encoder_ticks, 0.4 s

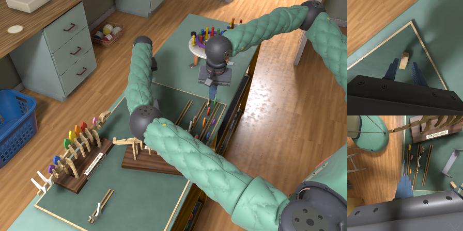R joints 100 34 -85 121 -78 95 -41, 597 -15 274, 0 0 -100, 77 63 0, 0. L joints 87 7 -93 48 89 -85 18, 1022 -24 65, 0 1 -100, -40 -92 0, 36. Torso joints 564. Camera 77 653 1069, 50 -46 -73, -67 -74 0
3188,2429,1083,3426,1162,3124,1583,0,3037,2130,993,2595,3064,1076,2248,36,564

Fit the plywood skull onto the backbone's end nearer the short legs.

3188,2429,1083,3426,1162,3124,1583,0,3037,2132,993,2597,3064,1076,2248,36,564
